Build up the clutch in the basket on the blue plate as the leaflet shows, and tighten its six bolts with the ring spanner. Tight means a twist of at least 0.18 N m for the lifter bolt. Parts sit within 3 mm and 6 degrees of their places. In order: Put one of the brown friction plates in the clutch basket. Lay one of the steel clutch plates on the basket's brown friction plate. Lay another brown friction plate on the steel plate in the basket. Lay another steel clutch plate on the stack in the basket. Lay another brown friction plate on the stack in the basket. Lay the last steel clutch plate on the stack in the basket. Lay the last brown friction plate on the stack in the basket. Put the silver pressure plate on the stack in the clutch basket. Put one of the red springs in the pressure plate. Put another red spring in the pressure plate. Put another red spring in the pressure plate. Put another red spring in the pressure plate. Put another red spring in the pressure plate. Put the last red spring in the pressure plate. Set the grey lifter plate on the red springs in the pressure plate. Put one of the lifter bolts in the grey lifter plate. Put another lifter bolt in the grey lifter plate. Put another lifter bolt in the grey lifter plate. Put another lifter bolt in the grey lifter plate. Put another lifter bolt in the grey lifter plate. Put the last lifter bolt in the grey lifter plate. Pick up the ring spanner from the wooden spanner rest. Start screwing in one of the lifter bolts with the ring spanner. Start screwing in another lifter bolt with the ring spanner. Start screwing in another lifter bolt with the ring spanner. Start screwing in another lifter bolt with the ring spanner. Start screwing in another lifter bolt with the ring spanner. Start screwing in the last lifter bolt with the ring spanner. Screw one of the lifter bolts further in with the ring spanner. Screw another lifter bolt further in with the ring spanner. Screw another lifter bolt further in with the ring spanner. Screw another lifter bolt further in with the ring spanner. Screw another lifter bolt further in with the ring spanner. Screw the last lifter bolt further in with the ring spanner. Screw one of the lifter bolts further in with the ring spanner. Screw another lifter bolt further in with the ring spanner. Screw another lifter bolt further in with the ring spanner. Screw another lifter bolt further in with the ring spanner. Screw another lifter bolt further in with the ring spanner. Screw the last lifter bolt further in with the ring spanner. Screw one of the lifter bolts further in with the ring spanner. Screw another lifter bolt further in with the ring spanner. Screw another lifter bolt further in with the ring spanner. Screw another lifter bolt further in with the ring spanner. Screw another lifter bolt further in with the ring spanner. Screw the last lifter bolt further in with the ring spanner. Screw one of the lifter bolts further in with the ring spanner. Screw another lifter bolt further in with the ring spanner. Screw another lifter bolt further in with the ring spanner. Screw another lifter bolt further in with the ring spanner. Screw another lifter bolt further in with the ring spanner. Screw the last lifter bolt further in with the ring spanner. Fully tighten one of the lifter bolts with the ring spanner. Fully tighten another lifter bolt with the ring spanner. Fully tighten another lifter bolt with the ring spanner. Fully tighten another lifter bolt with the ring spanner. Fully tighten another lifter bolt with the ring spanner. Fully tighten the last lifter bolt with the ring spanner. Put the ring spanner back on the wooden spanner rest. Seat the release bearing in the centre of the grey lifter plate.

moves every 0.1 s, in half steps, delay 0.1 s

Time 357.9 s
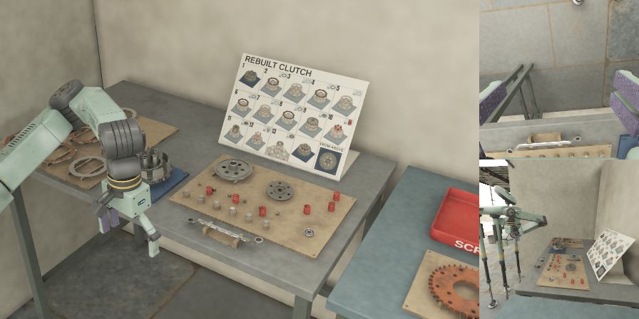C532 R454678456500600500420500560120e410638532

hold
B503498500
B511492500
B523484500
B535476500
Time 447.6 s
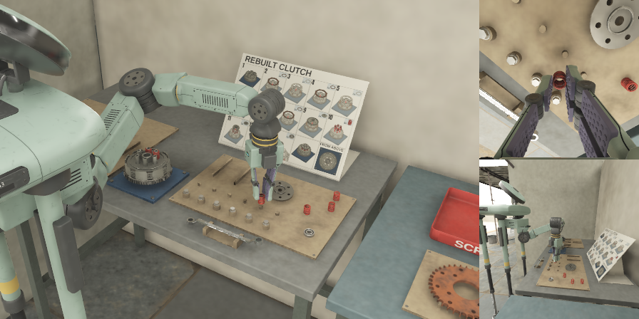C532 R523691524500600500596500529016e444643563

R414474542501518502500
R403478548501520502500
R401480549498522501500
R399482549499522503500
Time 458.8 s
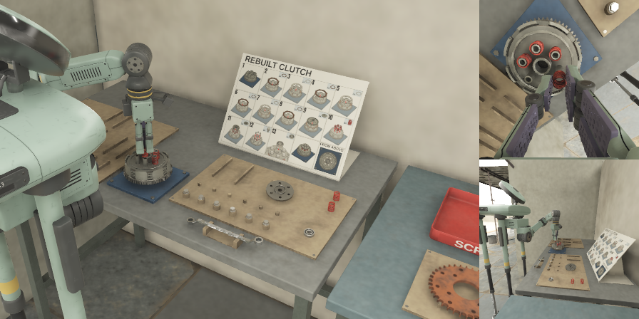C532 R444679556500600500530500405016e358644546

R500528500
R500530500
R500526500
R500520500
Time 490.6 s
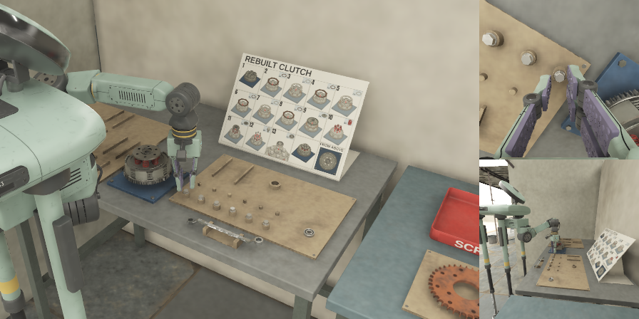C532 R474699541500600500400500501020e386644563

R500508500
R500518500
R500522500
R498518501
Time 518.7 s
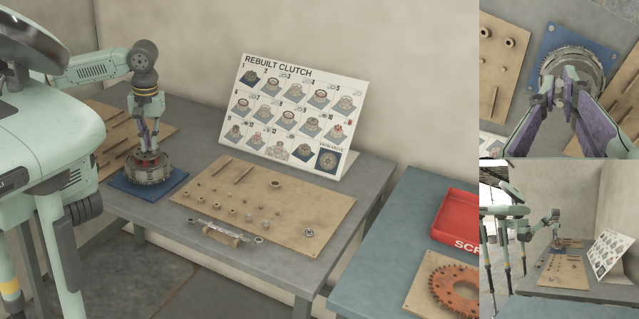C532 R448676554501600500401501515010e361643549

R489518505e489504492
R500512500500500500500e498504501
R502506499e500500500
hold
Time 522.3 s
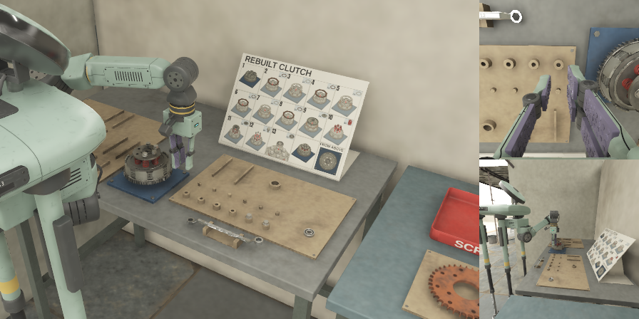C532 R475682538499600500412499547021e389635561

R593522450499462498500e617512523
R593520450499462498500e616512512
R592520448499462498500e615510504
R592522451502462499500e607504494
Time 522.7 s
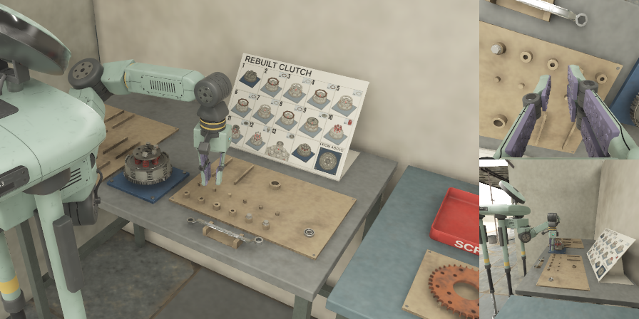C532 R495686528499600500402500521021e414638566

R586522453501464497500e601512491
R576522459501468497500e589520490
R555532472499476498500
R534542483499486498500
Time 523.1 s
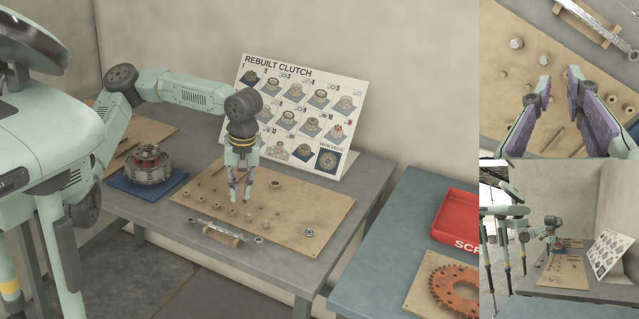C532 R512691518500600500400500496021e436641564

R514538493499494498500
R504524498
hold
hold
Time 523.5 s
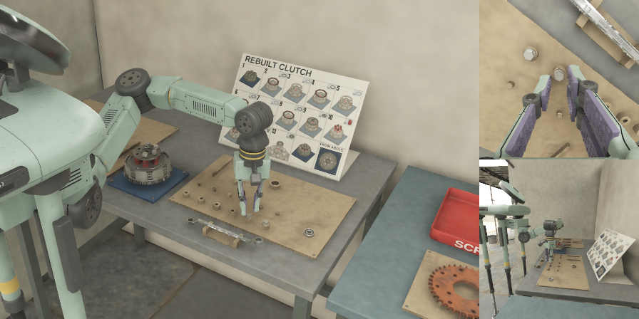C532 R517698515500600500401500489021e441643564

R500500500
hold
R500502500
R500510500500498500500
R498518501500496500500
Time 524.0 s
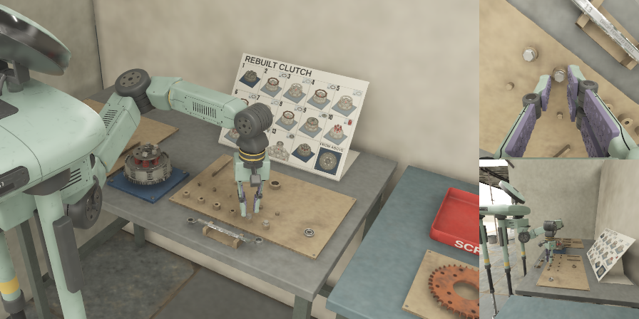C532 R517699515500600500401500489021e441644564

R498522501
R501518502500498500500
R500510500500498500500
hold
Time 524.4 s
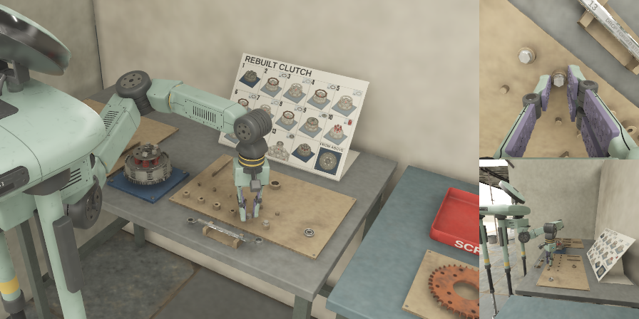C532 R517703516500600500401500487021e441645565

R500500500
R500500500500500500487
hold
R500500500
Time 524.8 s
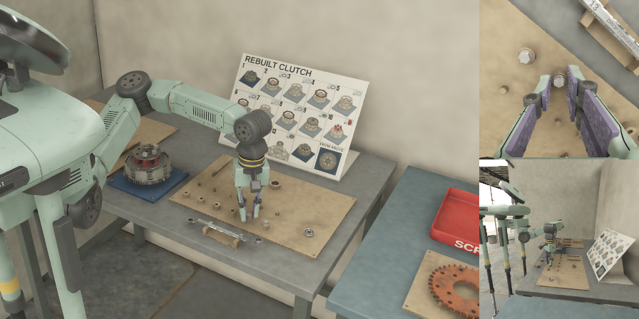C532 R517703516500600500401500486018e441645565

hold
hold
hold
R500500500500500500497
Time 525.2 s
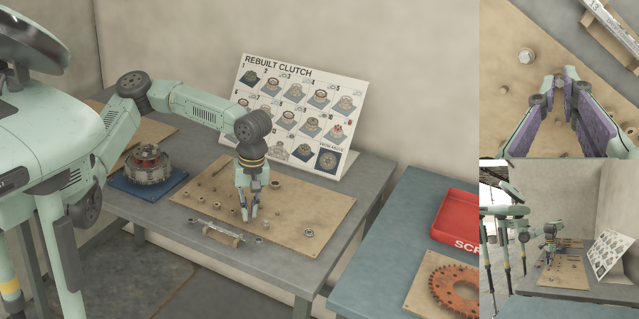C532 R517703516500600500401500486010e441645565

hold
R500498500
R500486500
R500468500
R498446501
R491432505500498500500
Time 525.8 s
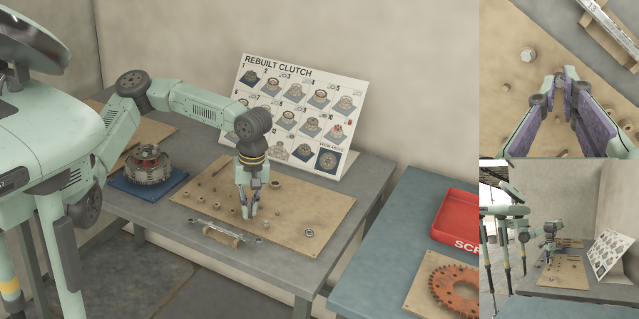C532 R517700516500600500401500486010e440644564

R472434515500494500500
R448446529500488500500
R425466543500484500500
R409476551501482502500
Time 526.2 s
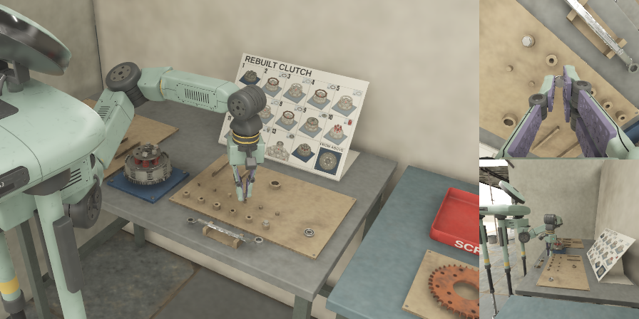C532 R511687518501600500402501482010e434639564

R404482554501480502500
R402484555501480502500
R404484554498480501500
R404484554498480501500
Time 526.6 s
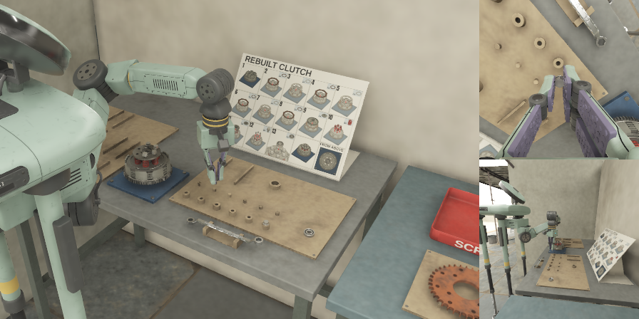C532 R492683529501600500405501469010e411639566

R404484554499480503500
R401484553501480502500
R402482555501480502500e390512466
R402484555501480502500e388492448
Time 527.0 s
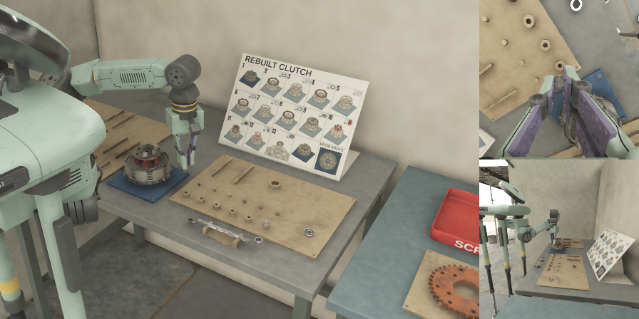C532 R472679540501600500410501456010e388644564

R400486556499480503500e391494441
R405490551499484503500e403494438
R411494550501486502500e413496437
R424498544501488502500e431500445
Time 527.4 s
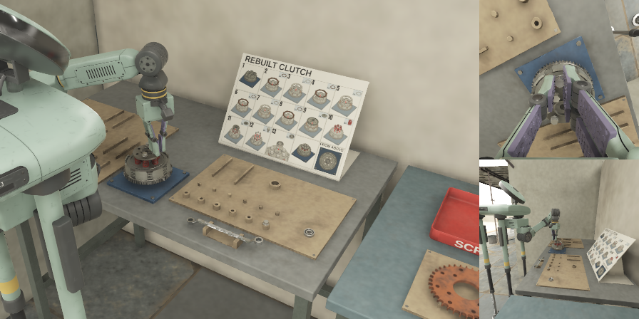C532 R452676551501600500417500444010e366644553

R442504532500492500500e449500454
R456510525500494500500e462490457
R478514514e479488473
R491518505
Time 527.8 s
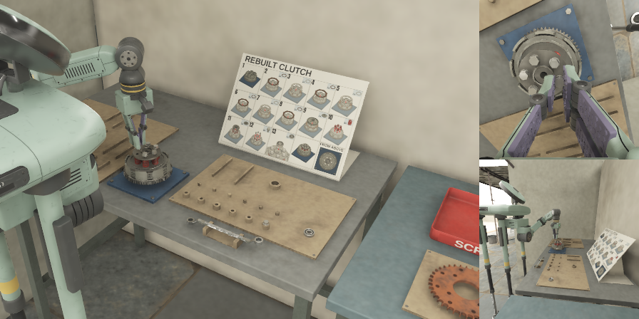C532 R439677558501600500421501439010e354643542

hold
hold
R500500500
hold
hold
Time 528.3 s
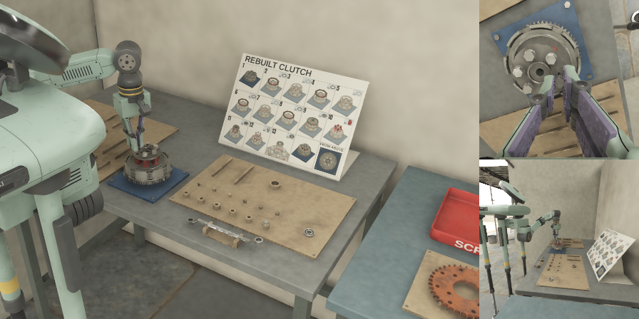C532 R438679559501600500421500439010e353643541

R500506500
R503512501
R503514501
R500512500
R500510500
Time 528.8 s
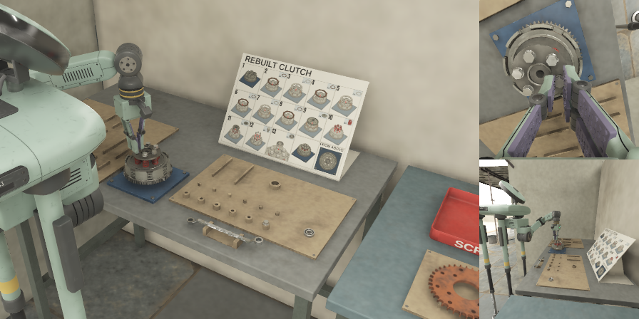C532 R439681559500600500421500439010e353644541

R500510500
hold
hold
hold
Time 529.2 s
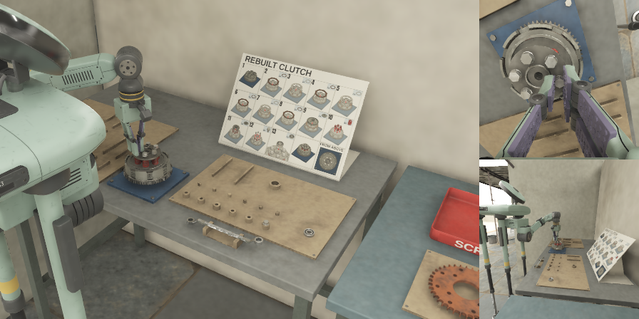C532 R438683559500600500421500439010e352645541

hold
R500500500500522500500
R500500500500546500500e503508505
R500500500500560500500e500500500
R500500500500554500500
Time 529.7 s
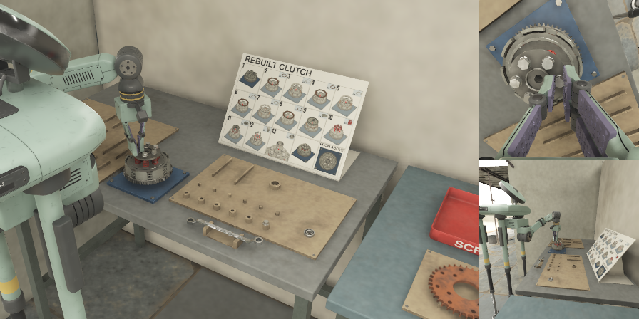C532 R438683559500600500410500456010e353646542

R500500500500536500500
R500500500500514500508
hold
hold
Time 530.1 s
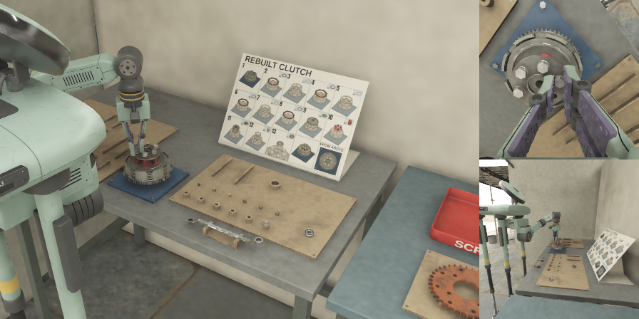C532 R438683559500600500403500476013e353647543

hold
R500498500
R502486499
R504472498
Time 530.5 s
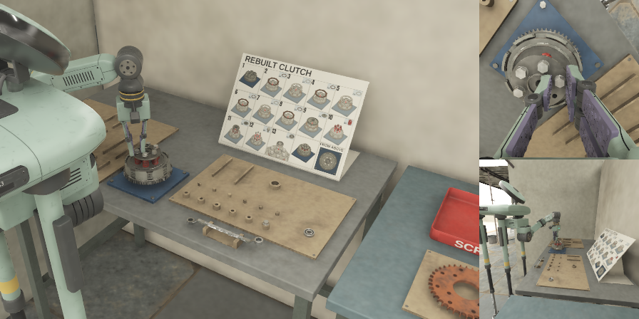C532 R438683559500600500403500476018e353647543

R519472488
R540482477500498500503e531466511
R570492462e550456524
R588500452500496500500e567452531
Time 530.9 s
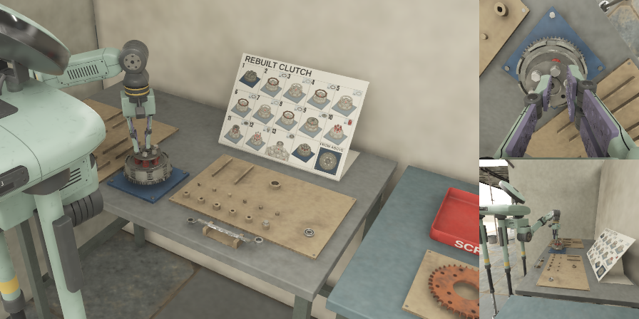C532 R444678556500600500403500475021e357643544

R600508444500496500500e583456538
R600512444500494500500e595482553
R599516443e605506565
R600518444499496498500e612510560
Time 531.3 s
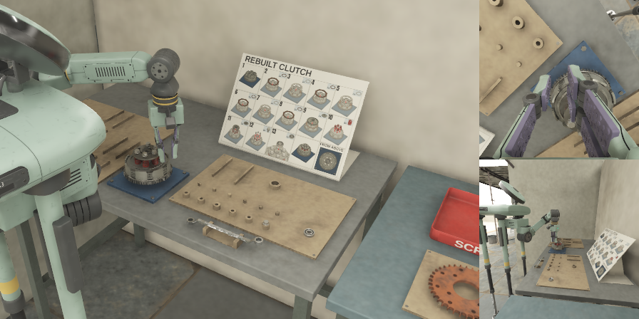C532 R464679545499600501404499472021e373634552

R601520443499494498500e619512551
R601520443499494498500e622510541
R601520443499494498500e627516533
R600520444e626518523
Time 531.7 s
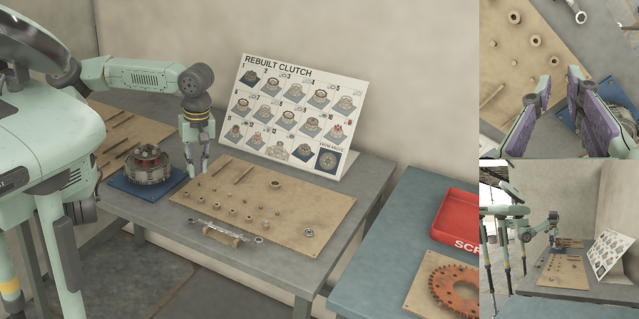C532 R485683533499600500405499469021e398636563

R601520443499494498500e624506506
R602520445e623512499
R600518446501494497500e623524495
R600520444
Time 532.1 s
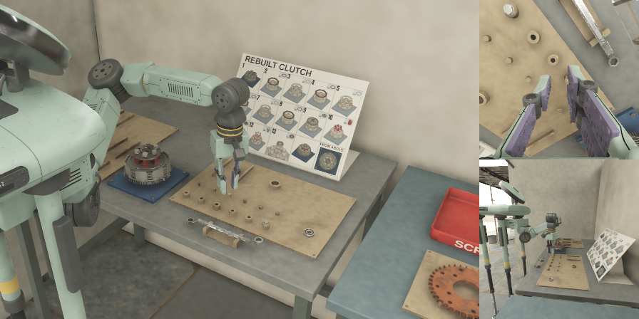C532 R505687522499600500406499466021e424638565

R596522446499494498500
R586522453
R566532466501496497500
R539540480
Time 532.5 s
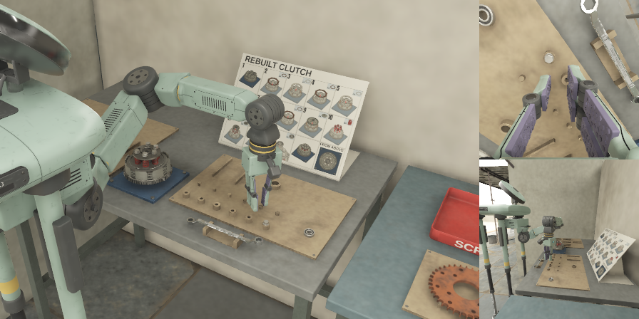C532 R524692511499600500407499462021e447640560

R518536491
R506526499
R501514502
hold
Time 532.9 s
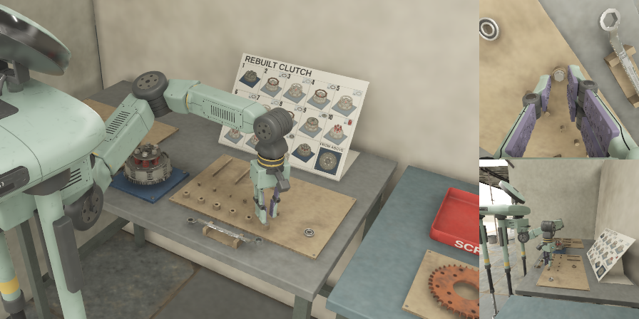C532 R528698509500600500408500462021e453643559

hold
hold
R500510500500498500500
R500518500500496500500
R500522500
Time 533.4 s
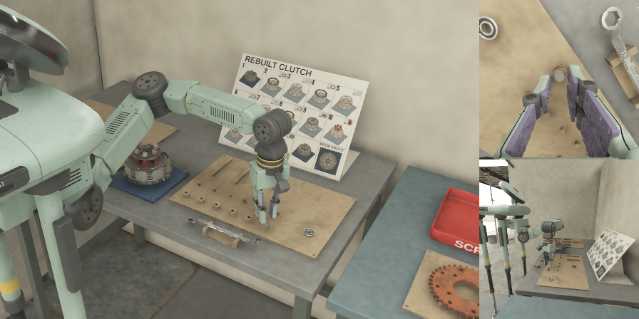C532 R528699509500600500408500461021e452643559

R500516500500496500500
R500510500
hold
hold
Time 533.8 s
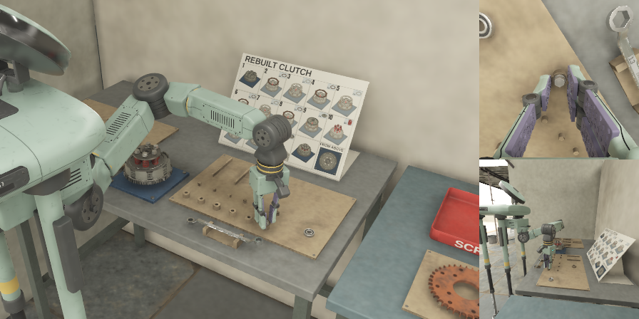C532 R527703509500600500409500459021e453645560

R500500500500500500487
hold
hold
hold
